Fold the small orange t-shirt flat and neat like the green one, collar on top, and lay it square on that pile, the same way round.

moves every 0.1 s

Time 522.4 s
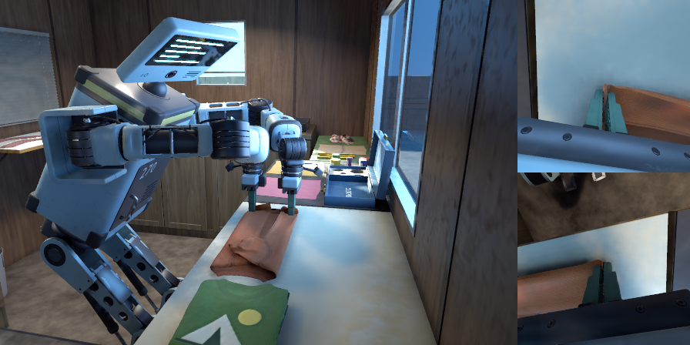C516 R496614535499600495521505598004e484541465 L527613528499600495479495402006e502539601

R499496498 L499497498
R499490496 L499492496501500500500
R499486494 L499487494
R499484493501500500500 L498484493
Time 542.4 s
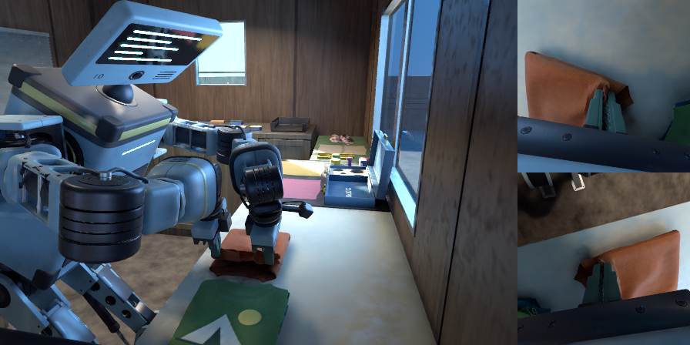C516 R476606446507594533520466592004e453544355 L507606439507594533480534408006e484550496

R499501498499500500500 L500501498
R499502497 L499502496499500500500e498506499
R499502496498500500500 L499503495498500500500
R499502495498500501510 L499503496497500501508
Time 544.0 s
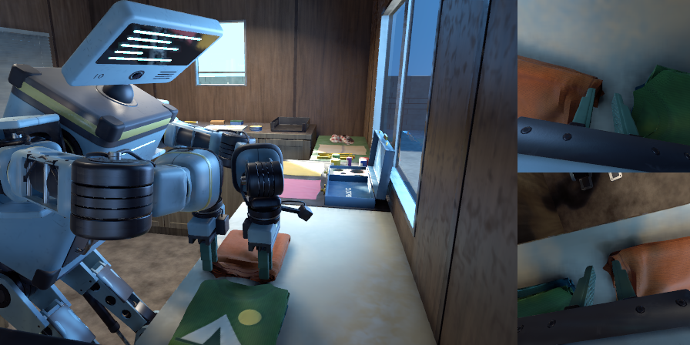C516 R474607434501600506521494598027e456539358 L504607427501600505479505402026e485554499

R499488496495500501500 L499488496495500501500
R500483500497500501506 L500483500497500500505
R501481505 L501481504
R501481508499500500500 L502482508
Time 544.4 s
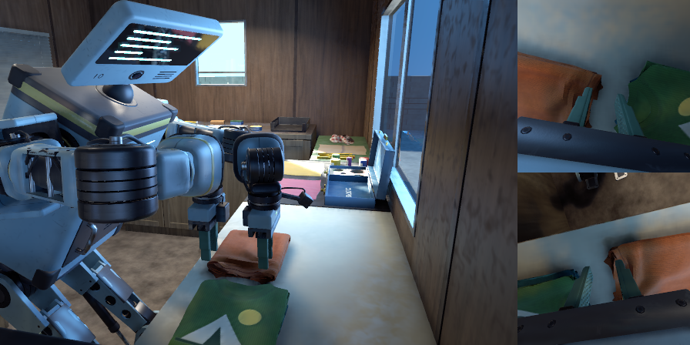C516 R474600434500600500521500598036e457534360 L504599427501600500479500402035e487552502

R501489506 L502488506
Re501493502
R500500500
hold
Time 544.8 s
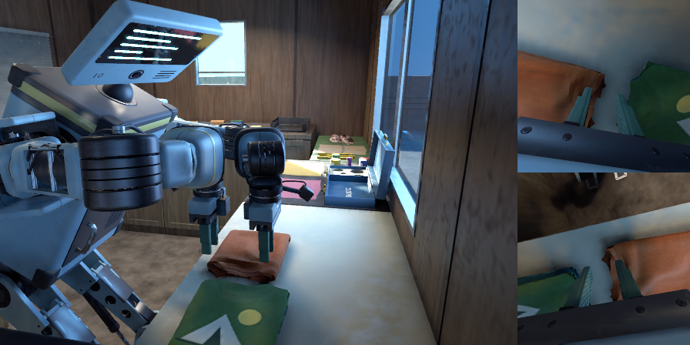C516 R474598435500600500521500598036e458531362 L505597428500600500479500402035e488550503

hold
hold
R501500503500500500504 L500500504499500501505
R502500507499500500500 L501500508
R503500513 L503500513499500500500
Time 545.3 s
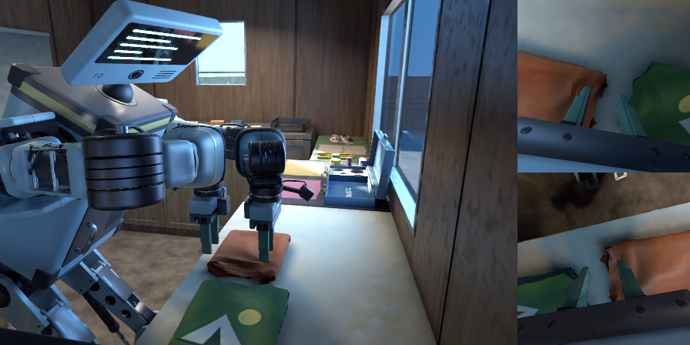C516 R474598437500600499521501598040e460531363 L505597430500600499479499402040e489551505

R504500519499500500500 L505500518499500500500
R505500524498500501500 L506500524498500501500
R507501528498500501500 L506501529498500501500
R508501532498500500500 L507501532498500501500
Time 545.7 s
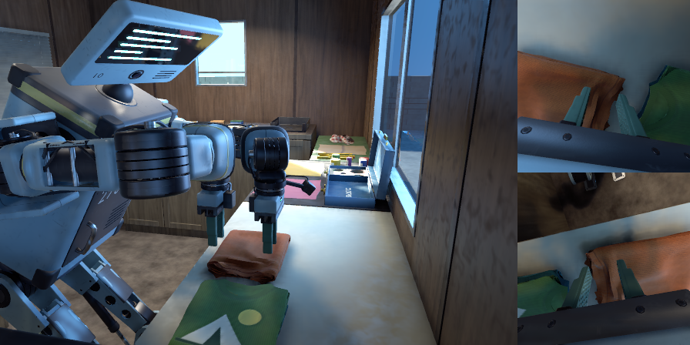C516 R477598447499600497521503598040e466532374 L507598440499600497479497402040e492553517

R508501534498500500500 L508501534498500501500
R508501536498500500500 L508501535498500500500
R508502537498500500500e513499542 L508502536498500500500
R508502536498500500500e510498540 L508503536498500501500
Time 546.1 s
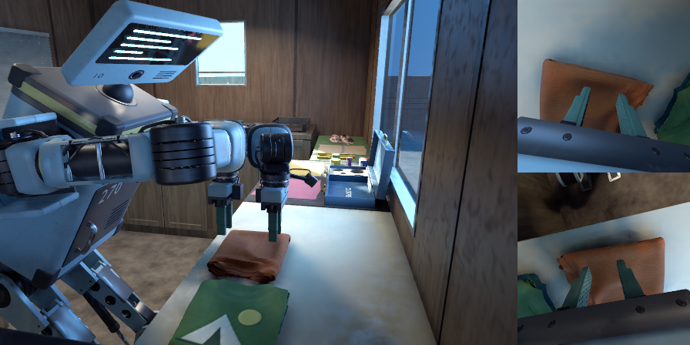C516 R481598463498600493521507597040e473532391 L511598455499600493479493403040e494555533

R508503535498500500500 L508504535498500501500
R508504532498500500500 L507504532498500501500
R507506529 L506507530
R506506525499500500500 L506506525499500501500
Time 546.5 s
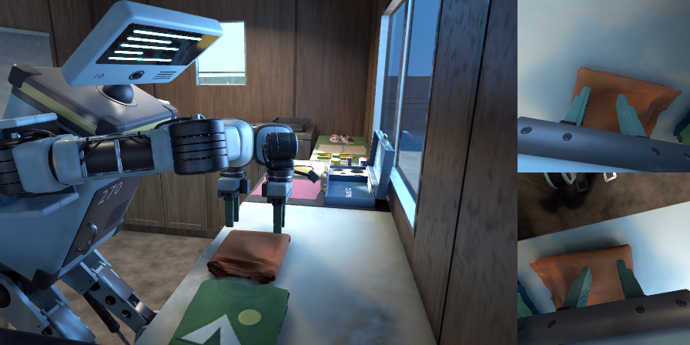C516 R484600475498600490521510597040e476533408 L514600468498600491479490403040e493557548

R505507521499500500500 L505506521498500500500
R503506515499500500500 L503506515
R502504509499500500500 L502504509499500500500
L501502503
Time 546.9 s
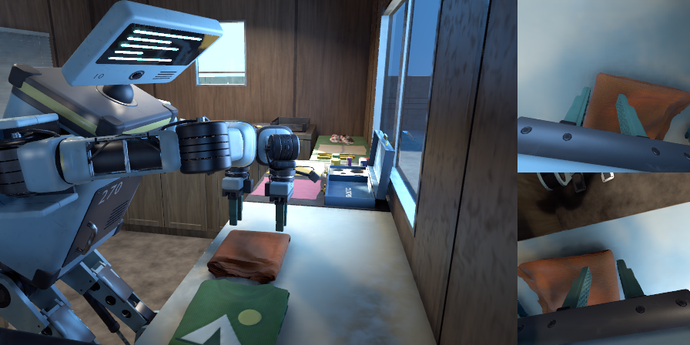C516 R486603484497599488521512597040e476535416 L516602477498599488479488403040e492559555

hold
R500500500 L500500500
hold
hold
R501501500 L500501500
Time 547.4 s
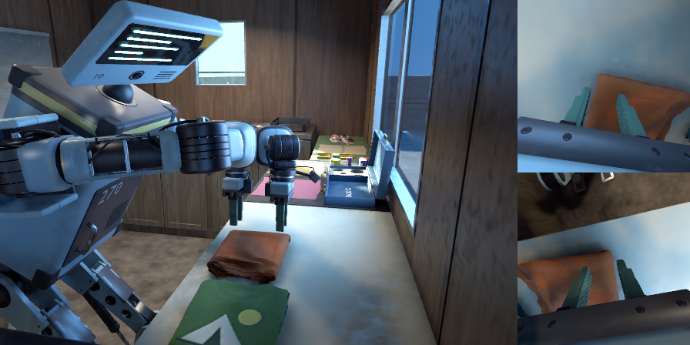C516 R486603484498599488521512597040e476535416 L516603477498599488479488403040e492559555

R501503500 L500503500
R500505500 L500505500
R500508500 L500507500
R501510501 L500510499
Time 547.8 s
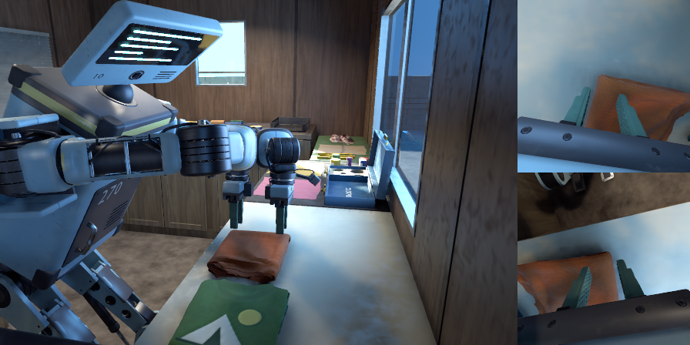C516 R486606484497599488521512597040e476537416 L516605477498599488479488403040e491560556

R501511501 L500512499
R501512500 L500512500
R501513500 L500512500
R501513501 L500512500
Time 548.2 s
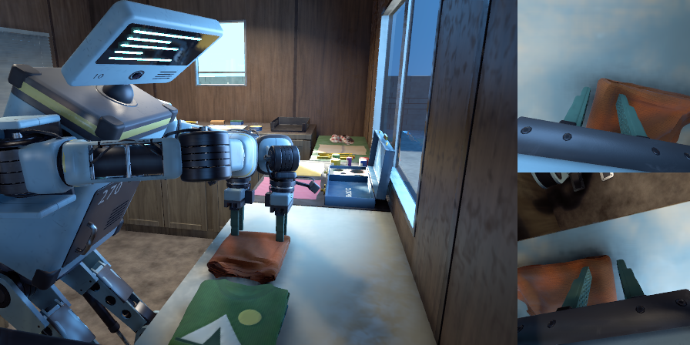C516 R487610484497599488522512597040e476540417 L516610476498599488479488403040e491563555

R501511501 L500511500
R500508500 L500508499
R500505500 L501506499
R500503500
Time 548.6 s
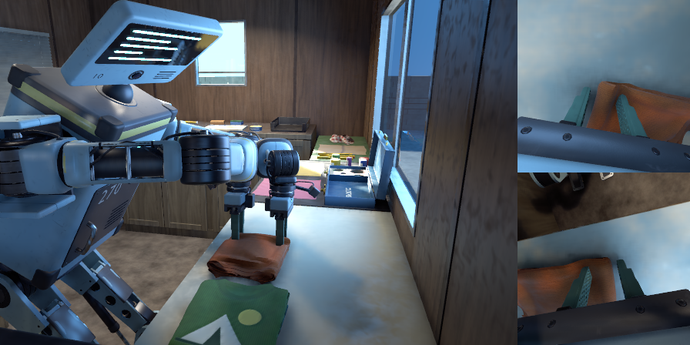C516 R487613484498599488521512597040e476542418 L516613476498599488479487403041e490564555

R500503500
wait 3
R500502498500500500493 L500503499501500500492
R500502497500500500486 L499503497501500500485
R499503496 L499503496
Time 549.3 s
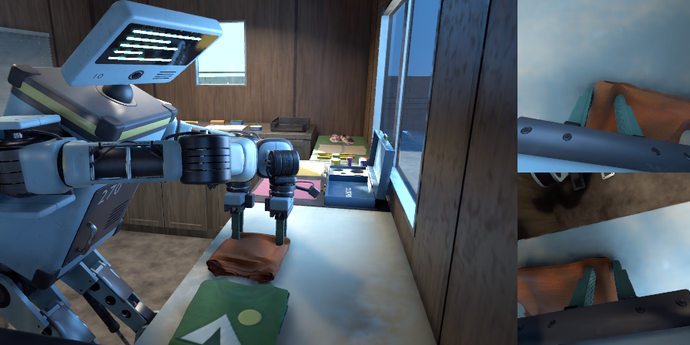C516 R487613484498599487521513597027e476541417 L516613476498599488479487403034e491564554

R499503496501500501492 L500504497501500500492
R500503496 L500504497
R500503496501500500492 L500504497501500500492
R499503495 L499504496
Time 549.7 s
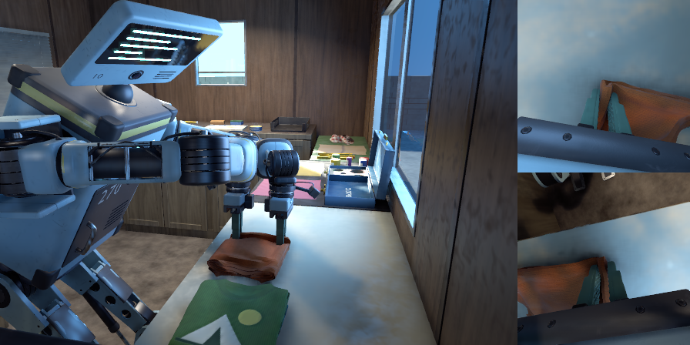C516 R486613482497599488521512597013e476541415 L516613474498599488478488403013e491564553

R499503495500500500495 L499504495500500500493
R499503495 L499504496
L499504497
hold
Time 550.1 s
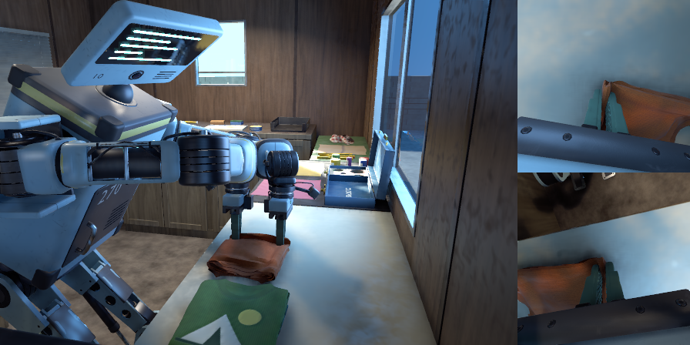C516 R486613481498599488521512597008e476541414 L515613473498599488478487403008e491564552

R500503498
hold
hold
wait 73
R500498498 L500498498
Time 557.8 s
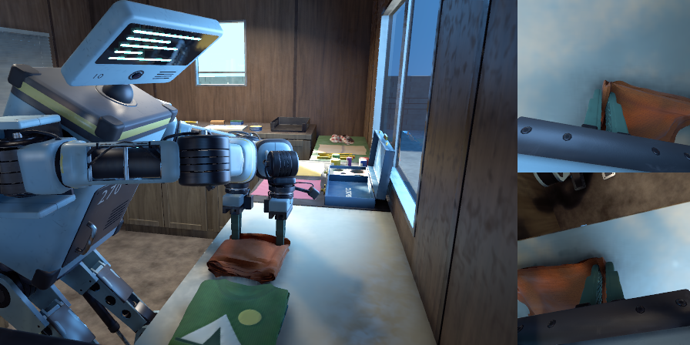C516 R486613481498599488521512597008e476541414 L515612473498599488478488403008e491564552

R500493497 L500493498
R499489496 L500490497
R499486497 L499487497501500500500
R499485497501500500500 L499484497
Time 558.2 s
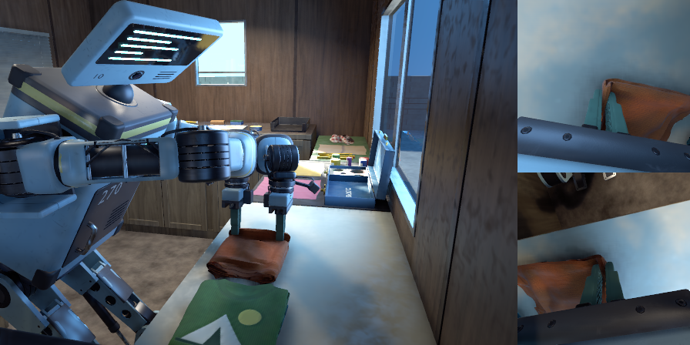C516 R486609480497599488521512597008e476538412 L515608472498599488478488403008e492562551

R499484497 L499483497501499500500
R500483497501500500500e499488495 L500482497
R499481498501500500500e499487496 L500481498502500500500
R499480499502500500500e498488493 L499480499e503488495
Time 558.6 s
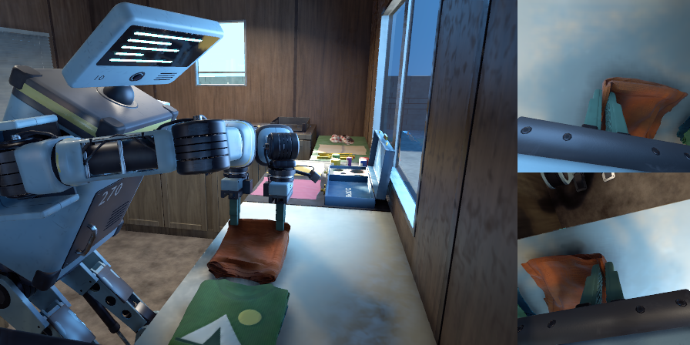C516 R486601478498599490521510597008e476534410 L515600471498600490479490403008e493558549

R499479498502500500500 L499479498502500499500
R500477498503500499500 L500476498503500499500
R498478498503500499500 L499479499504500500500
R499476499503500500500 L499476500503500499500
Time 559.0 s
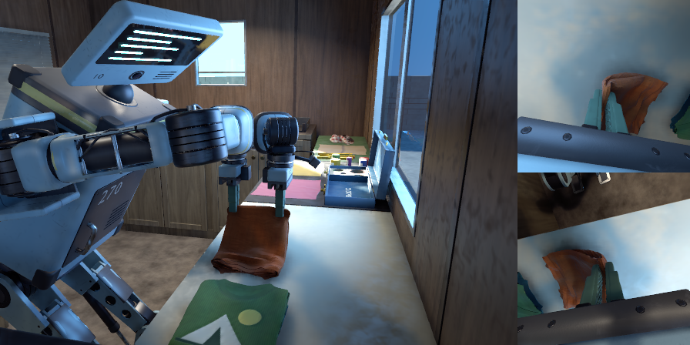C516 R485590478499600495521505598008e475529406 L514589470499600495479495402008e494552546

R499476499503500500500 L499476501504500499500e502478495
R498475501504498499500 L500475504504498499500e502470496
R498475502504496499500 L500474507504496499500e500468502
R499475503504494500500 L500474511504494500500e498465505
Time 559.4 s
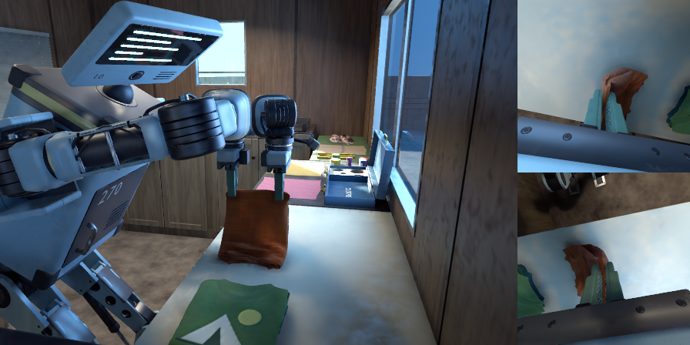C516 R484579478500600501517499599008e474524402 L514578472501600501482501402008e495540545

R498475504505492500500 L500474514505491500500e496465507
R498476504505489499500e498494496 L500475517505488500500e495469507
R498478504505487500500e498494496 L499477519505487500500e494472508
R498479505504485500500 L499479522505485500500e492471512
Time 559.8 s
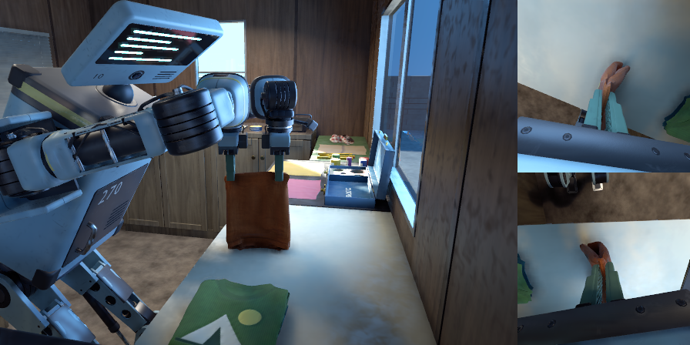C516 R484568480500600508500492600008e473521400 L514568480500600508501508400008e493526548

R499479506504484500500 L498479523504484500500e491472513
R498481508504484501500 L496480525504484500500e490476515
R498483510504484501500 L496482527504484501500e488475516
R498484511504485501500 L495484527504485501500e489481517
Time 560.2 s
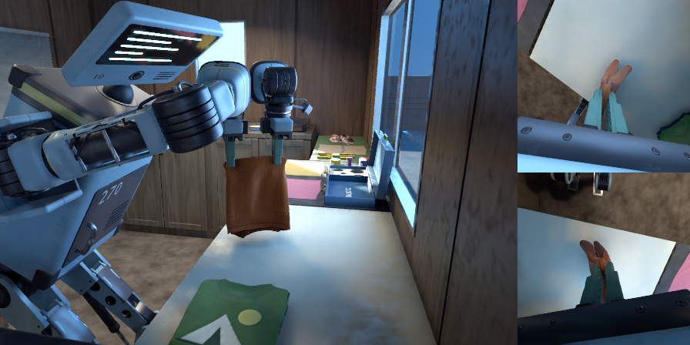C516 R483560484496599514475486596007e472520402 L512559491497599514525514404008e488515555

R499486512503486501500 L494485527503485501500e491489518
R500489512502487501500 L495488526503486501500e492494518
R500491513502488501500 L495491525503488502500e492496518
R500492513502490501500 L495492523502490501500
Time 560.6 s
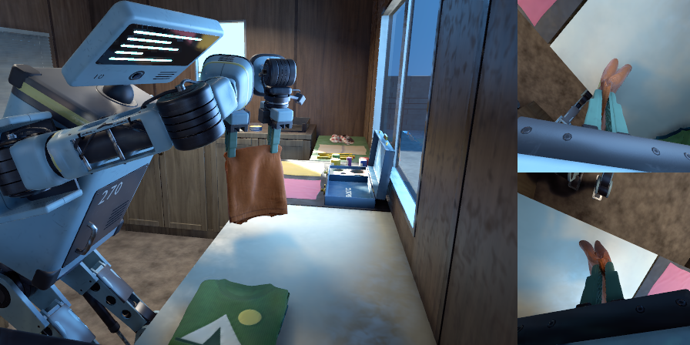C516 R483555489492598516458482589007e473520407 L510554502492598517543518411008e485511563

R500493513502491501500 L496492522502491501500
R500494514502493500500 L497493521502493501500
R500495514501495500500 L497495519501495501500
R500496513500496500500 L497496516501496501500
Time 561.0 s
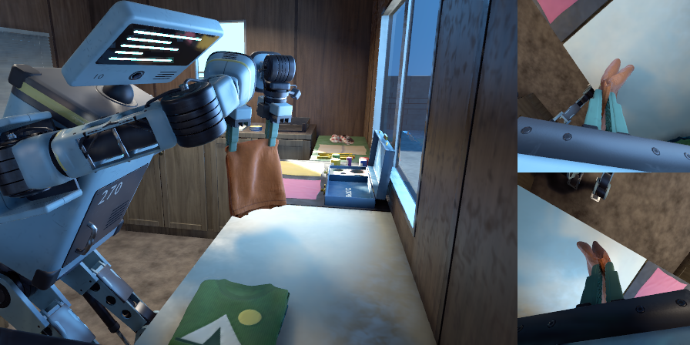C516 R483553494490598518450480584007e473519413 L508552510490598517550520416008e481511570

R499496513500497500500 L498497515501497500500
R499497511 L499498513500498500500
R499498509 L499498511
R500499505
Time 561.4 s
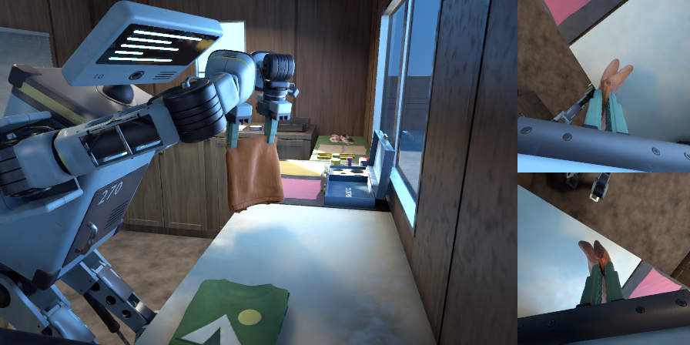C516 R482551500489598517448480583007e473519418 L508551517489598517553521418008e479511574

R500500502 L500499501
hold
hold
hold
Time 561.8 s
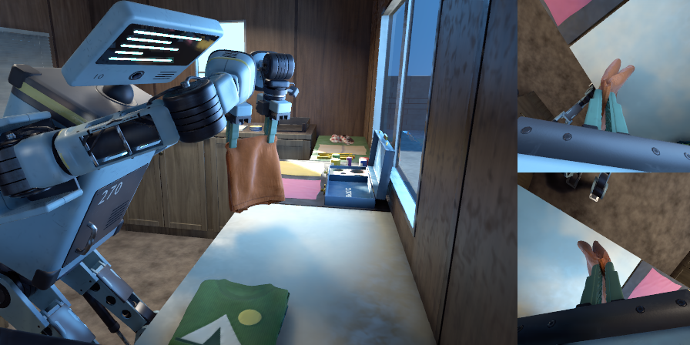C516 R482551500489598517448480583007e473518419 L508551517489598517553521418008e479511575

hold
hold
hold
R500500500500499500500
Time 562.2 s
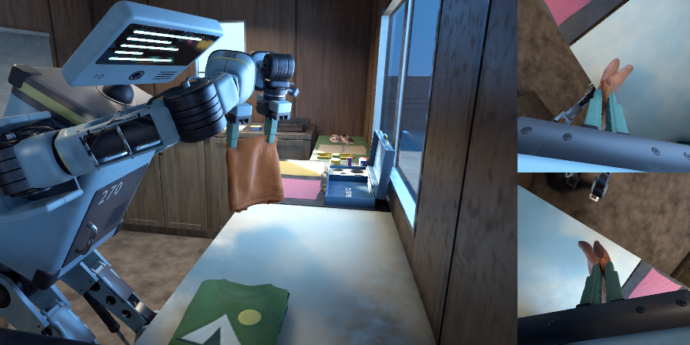C516 R482551500489598517448480583007e473519419 L508551517489598517553521418008e479511575

hold
hold
hold
hold
hold
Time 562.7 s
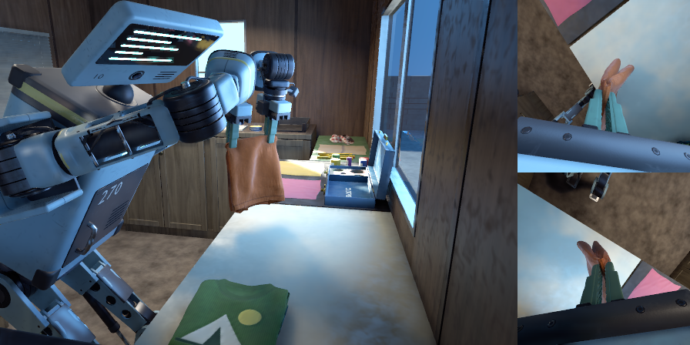C516 R482551500489598517447480582007e473519419 L508551517489598517553521418008e479511575

hold
hold
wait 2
B501500494
B502500484
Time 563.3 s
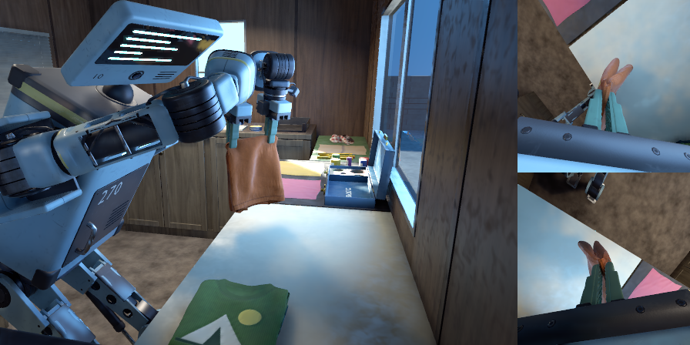C516 R483551499489598517448480583007e472519418 L508551515489598517552521417008e480511574

B503500472
B505500461
B506500451
B507499443
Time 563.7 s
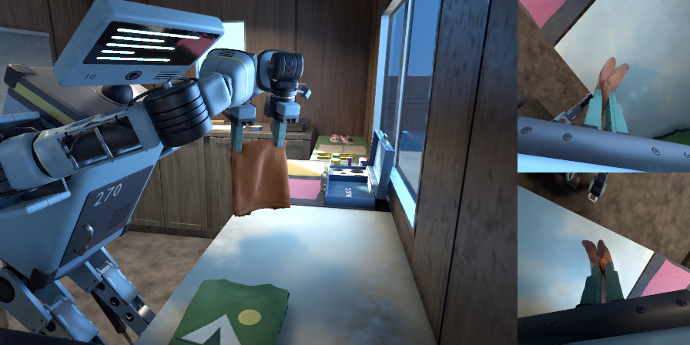C516 R487551485492598519459480589007e467519408 L514551498491598519541521411008e492511562

B508499436
B508499430
B509499426
B509499424
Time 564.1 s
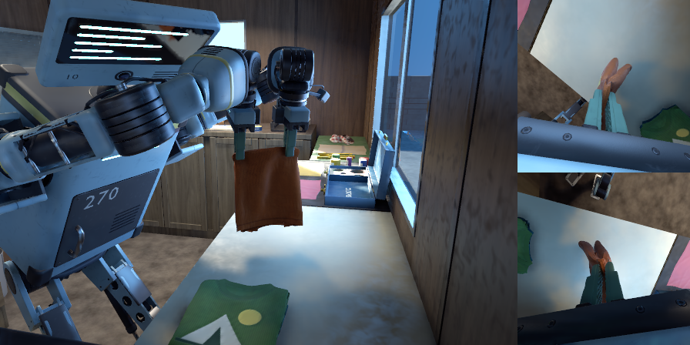C516 R490551462496598520479480596007e454519391 L519551468496598520520521404008e511511537

B509499423
L500500500 B509499424
B509499427
B508499433
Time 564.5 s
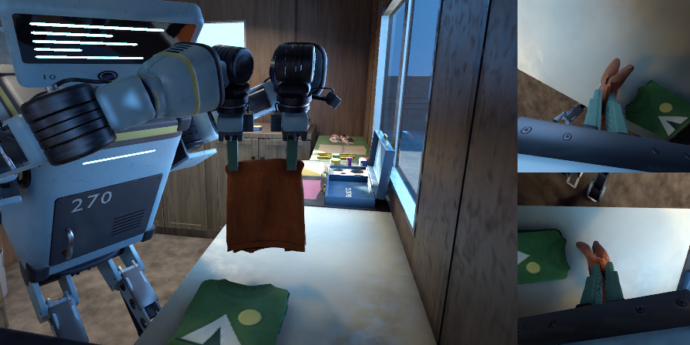C516 R488551440500598520499480598007e436519376 L518551440500598521501521402008e525511504

B507500439
B506500447
B506500456
B505500466
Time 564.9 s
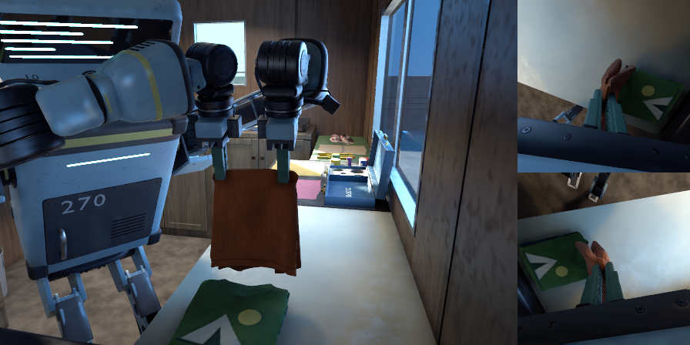C516 R483551421504598520517479596007e422519368 L512551416504598521483521404008e531511480

B503500477
B501500488
hold
hold
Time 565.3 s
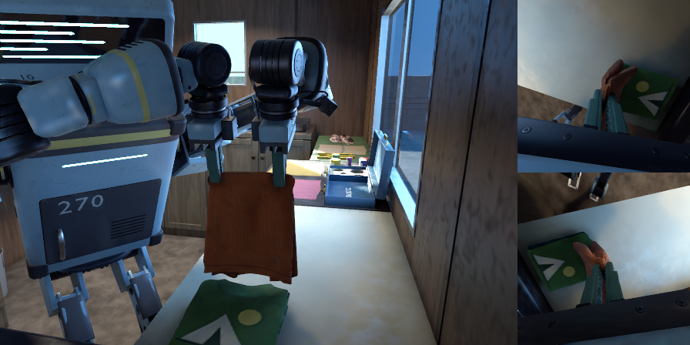C516 R481551418504598520520480596007e417519367 L511551412504598520480521404008e531511473

hold
hold
hold
hold
